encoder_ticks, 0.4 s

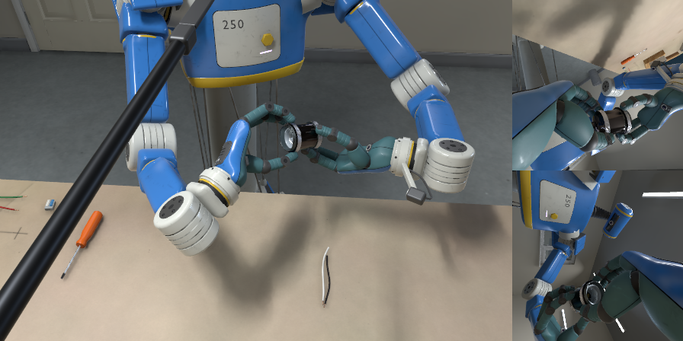R joints 48 14 1 68 131 -108 -107, 531 -38 265, -15 97 -20, -75 2 67, 44, tips 16 17 124, 21 75 125, 4 75 125. L joints 50 31 -29 72 138 -97 122, 527 10 252, -34 -78 53, 52 31 79, 38, tips 16 -19 124, 21 -71 125, 4 -73 126. Torso joints 646. Base. Camera 1058 -234 742, -69 19 -70, 27 96 0
2591,2208,2055,2820,3538,822,836,44,16,17,124,21,75,125,4,75,125,2620,2398,1720,2866,3613,940,3435,38,16,-19,124,21,-71,125,4,-73,126,646,0,0,2048

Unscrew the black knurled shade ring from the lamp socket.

2637,2250,1995,2788,3553,770,682,28,16,34,121,21,65,123,4,70,124,2622,2397,1719,2863,3616,936,3439,23,17,-48,116,21,-54,120,5,-62,122,646,0,0,2048
